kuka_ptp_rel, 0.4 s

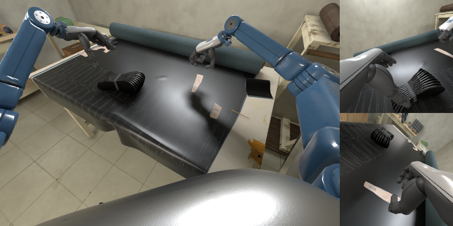R joints 73 52 -62 69 99 -70 -41, 865 -426 115, 0 1 -100, 61 79 0, 29, tips 23 32 155, 23 102 156, 8 62 105, -14 57 94, -30 55 84. L joints 73 25 -42 59 84 -70 -10, 965 139 221, -6 -40 -91, -80 57 -20, 136, tips 21 15 175, 30 -147 177, 5 -149 178, -17 -149 172, -40 -147 146. Torso joints 396. Camera 137 -22 587, 64 -17 -75, -26 -97 0

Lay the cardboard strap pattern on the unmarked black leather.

END
